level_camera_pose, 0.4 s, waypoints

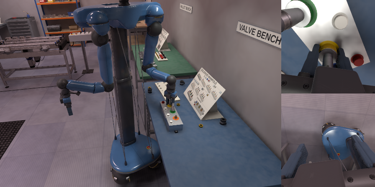R -555 806 1124, 0 100 0, -39 0 92, 94. L 216 882 1277, 0 100 0, -84 0 55, 37. Base. Camera 959, -2 52 86, 100 3 0
R361702531500600500461500592094 L554720569500600500416500555037 B500500500

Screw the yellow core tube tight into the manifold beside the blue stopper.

L554721569500600500424500564000
